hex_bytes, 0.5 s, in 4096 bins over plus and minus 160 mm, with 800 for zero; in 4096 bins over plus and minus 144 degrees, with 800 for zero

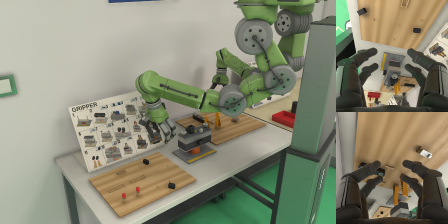R 286 627 1636, -9 98 -16, 87 0 -49, 43, tips 19 -29 146, 18 29 146, -18 29 146, -18 -29 146. L -34 573 1089, 17 96 20, -75 0 66, 59, tips 19 38 146, 18 -37 146, -18 -38 146, -18 37 146. Base. Camera 762, -1 40 92, 100 2 0

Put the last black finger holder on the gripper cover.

E7E7DB90F7ED7FF7A7A998008008008008008008008008008008008007FA801800800800800879800800800800800800800800800800800800800800800
